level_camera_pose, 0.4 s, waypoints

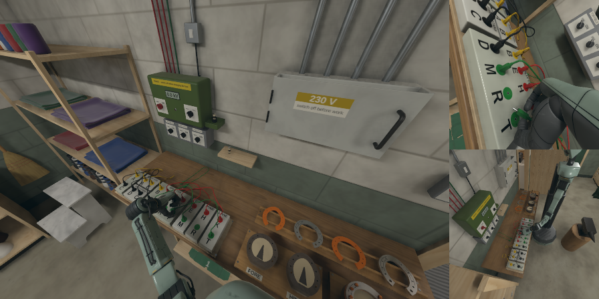R -276 778 451, 39 92 0, 0 0 100, 10, tips 22 35 129, 23 77 131, 8 52 89, -14 49 80. Base. Head -62 38. Camera 839, 0 62 79, 100 0 0
R431695363539592500500500600010t500500500i500500500m500500500r500500500 B500500500 E500500

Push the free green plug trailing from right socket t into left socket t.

R431695363539592500500500600002t500505500i501491500
